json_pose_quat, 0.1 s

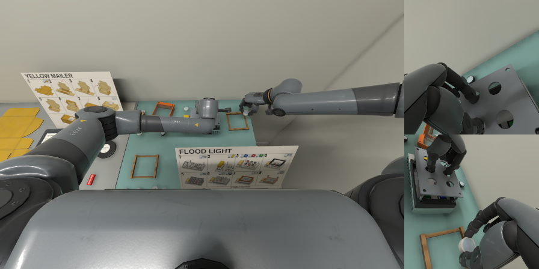R 541 -228 136, 0 -1 -100, 70 72 -1, 10, tips 16 29 124, 25 66 125, 6 45 64, -14 43 56. L 547 -13 95, 1 2 -100, -97 -24 -1, 10, tips 17 -28 124, 25 -64 125, 6 -44 66, -13 -42 59. Base. Head 0 62. Camera 115 -1 688, 47 0 -88, 0 -100 0
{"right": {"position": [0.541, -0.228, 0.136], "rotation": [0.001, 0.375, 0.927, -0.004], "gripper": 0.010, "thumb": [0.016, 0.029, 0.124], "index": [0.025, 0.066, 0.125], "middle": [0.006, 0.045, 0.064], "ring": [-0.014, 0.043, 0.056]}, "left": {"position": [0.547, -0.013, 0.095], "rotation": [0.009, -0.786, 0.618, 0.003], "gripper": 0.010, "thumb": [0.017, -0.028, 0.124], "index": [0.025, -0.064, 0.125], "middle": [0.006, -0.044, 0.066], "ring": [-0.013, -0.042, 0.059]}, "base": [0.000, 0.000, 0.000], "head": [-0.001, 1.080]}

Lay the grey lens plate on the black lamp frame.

{"right": {"position": [0.541, -0.228, 0.137], "gripper": 0.000, "thumb": [0.019, 0.040, 0.121], "index": [0.024, 0.054, 0.121]}, "left": {"position": [0.547, -0.013, 0.091], "rotation": [0.009, -0.786, 0.618, 0.001], "gripper": 0.000, "thumb": [0.018, -0.035, 0.122], "index": [0.025, -0.058, 0.123]}, "head": [-0.002, 1.079]}
